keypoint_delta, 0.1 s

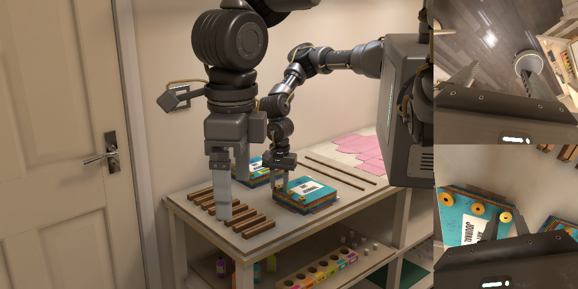R 189 669 1340, 0 100 0, -92 0 38, 32. L 13 274 542, 0 100 0, 25 0 97, 110. Base. Camera 1521, -1 35 94, 100 4 0

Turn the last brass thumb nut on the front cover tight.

R500500500484500506514500494 L500500500 B500500500
